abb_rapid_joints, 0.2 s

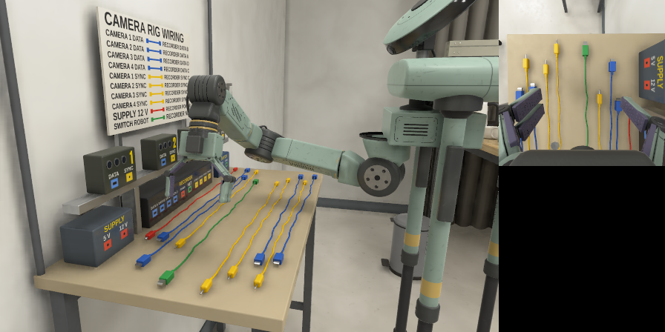R joints 16 95 -61 98 101 -101 -3, 638 317 128, 1 30 -95, 100 -2 1, 120. Torso joints 579. Base. Camera 336 999 381, 25 -94 -23, -97 -26 0
MoveAbsJ [15.7,95.1,-60.5,97.7,100.6,-100.8,-2.8], vmax, fine, tool0;
g_MoveTo 119.9;
Set_torso [579.1];
Set_base [0.0,0.0,0.0];

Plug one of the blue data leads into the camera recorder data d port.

MoveAbsJ [15.8,95.3,-61.0,97.2,101.0,-101.9,-2.7], vmax, fine, tool0;
Set_base [-0.2,-0.2,0.0];
